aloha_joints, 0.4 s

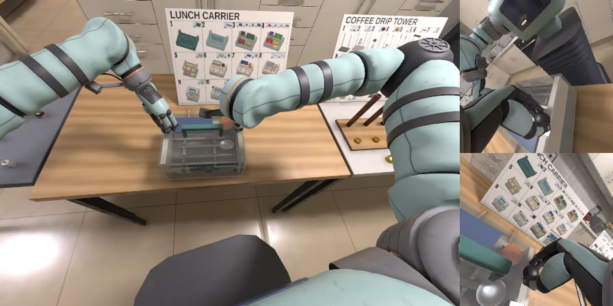R joints 93 60 -79 129 98 -124 162, 476 -162 125, 0 0 -100, 87 -50 0, 18, tips 13 22 104, 18 53 105, 4 54 106. L joints 90 37 -66 71 155 -109 -52, 515 44 127, -1 0 -100, 76 65 0, 18, tips 14 -22 105, 18 -53 106, 3 -54 105. Torso joints 171. Base. Camera 182 -23 509, 47 -19 -86, -28 -96 6
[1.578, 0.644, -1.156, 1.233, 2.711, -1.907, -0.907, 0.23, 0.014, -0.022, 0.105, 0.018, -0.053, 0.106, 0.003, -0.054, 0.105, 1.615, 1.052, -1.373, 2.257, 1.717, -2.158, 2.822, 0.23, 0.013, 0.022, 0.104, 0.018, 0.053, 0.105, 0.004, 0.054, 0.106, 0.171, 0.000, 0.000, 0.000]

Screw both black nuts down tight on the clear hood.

[1.580, 0.643, -1.156, 1.231, 2.714, -1.908, -0.907, 0.29, 0.014, -0.020, 0.105, 0.018, -0.056, 0.106, 0.003, -0.056, 0.105, 1.618, 1.051, -1.372, 2.255, 1.720, -2.158, 2.822, 0.29, 0.012, 0.019, 0.105, 0.018, 0.055, 0.106, 0.004, 0.057, 0.106, 0.171, 0.000, 0.000, 0.000]
